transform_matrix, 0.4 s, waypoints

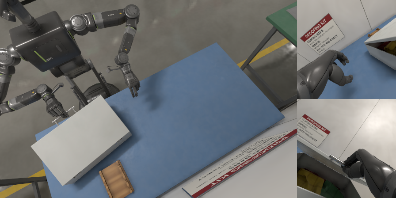R 418 -108 1082, 81 15 -57, 56 10 82, 0, tips 17 44 123, 26 50 126, 5 41 120, -10 43 56, -22 41 51. L 470 315 1037, 34 -9 -94, -94 0 -34, 42, tips 15 -18 124, 24 -76 125, 6 -75 125, -10 -40 66, -21 -39 60. Base. Camera 943 236 2019, -36 14 -92, 49 87 -6
right matrix: -0.180 0.561 0.808 0.418 0.984 0.098 0.151 -0.108 0.005 0.822 -0.569 1.082; gripper: 0.000; thumb: 0.017 0.044 0.123; index: 0.026 0.050 0.126; middle: 0.005 0.041 0.120; ring: -0.010 0.043 0.056; little: -0.022 0.041 0.051
left matrix: -0.027 -0.941 0.338 0.470 -0.996 -0.003 -0.089 0.315 0.085 -0.339 -0.937 1.037; gripper: 0.042; thumb: 0.015 -0.018 0.124; index: 0.024 -0.076 0.125; middle: 0.006 -0.075 0.125; ring: -0.010 -0.040 0.066; little: -0.021 -0.039 0.060
base: 0.000 0.000 0.000

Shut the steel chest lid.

right matrix: -0.185 0.519 0.835 0.401 0.983 0.104 0.153 -0.112 -0.008 0.849 -0.529 1.034; thumb: 0.017 0.073 0.107; index: 0.018 0.031 0.116; middle: 0.005 0.036 0.116; ring: -0.010 0.043 0.055; little: -0.021 0.041 0.051
left matrix: -0.027 -0.941 0.338 0.469 -0.996 -0.003 -0.089 0.315 0.085 -0.339 -0.937 1.037; thumb: 0.015 -0.019 0.124; middle: 0.006 -0.076 0.125; little: -0.022 -0.039 0.060
